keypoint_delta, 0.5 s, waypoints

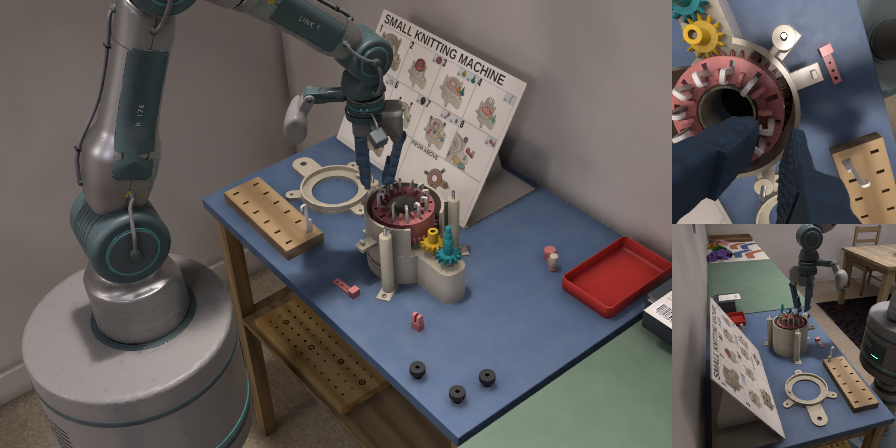R -15 963 1296, 0 100 0, -100 0 5, 20. Base. Camera 1160, -5 63 77, 100 8 0

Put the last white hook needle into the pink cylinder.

R451514531482499463516499535 B500500500
